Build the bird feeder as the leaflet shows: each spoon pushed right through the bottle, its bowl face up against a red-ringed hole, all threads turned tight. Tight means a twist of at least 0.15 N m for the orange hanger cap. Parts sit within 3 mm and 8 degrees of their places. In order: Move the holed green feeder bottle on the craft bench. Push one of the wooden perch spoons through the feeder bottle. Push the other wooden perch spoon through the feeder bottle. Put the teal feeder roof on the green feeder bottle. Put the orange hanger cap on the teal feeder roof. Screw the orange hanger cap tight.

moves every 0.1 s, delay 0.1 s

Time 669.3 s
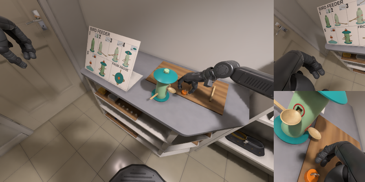C549 R572616355500600500430500572044t515517624i524576625m506577625r490540567l478540560e625556271 L421540317500600500523500403028t515475625i523432625m507431626r490460566l479461560e370526249

R500509499
hold
hold
R500499499
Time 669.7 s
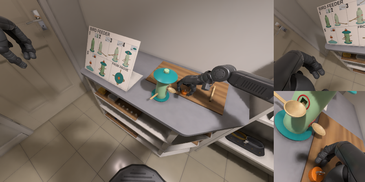C549 R572620355500600500430500572044t515517624i524576625m506577625r490540567l478540560e624557271 L421540317500600500523500403028t515475625i523432625m507431626r490460566l479461560e370526249

hold
Rt500504500i500496500m500496500 Lt500503500i500496501m500497500
Rt500505500i500495500m500495500 Lt500509500i500491501m500491500
Rm500495500 Lt500514500i500486500m500486500
Rt500505500i500495500m500495500 Lt500517500i500483500m500483500
Rt500504500i500495500m500495500 Lt500518499i500482499m500483499
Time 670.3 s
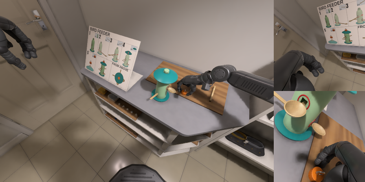C549 R572620355500600500430500572036t515521624i524572625m506572625r490540567l478540560e624557271 L421540317500600500523500403044t515482625i523424626m507423626r490460566l479461560e370526249

Rt500504500i500495500m500495500 Lt500515500i500485500m500485500
Rt500505500i500495500m500495500
Rt500505500i500495500m500495500 Lt500505500
Rt500501500i500495500m500495500
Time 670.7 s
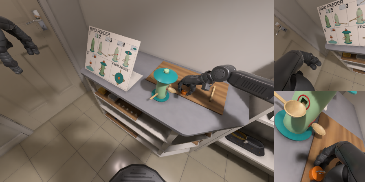C549 R572620355500600500430500572026t515525625i524566626m506566625r490540567l478540560e624557271 L421540317500600500523500403084t515502625i523403626m507404626r490460566l479461560e370526249

Rt501505498i500498499m500499499r500500499
Rt501511497i499497498m500497498r500500497l501500498
Rt502518495i499495498m500495497
R501496499t501516496r500500497l501500497 L503501499501500499500
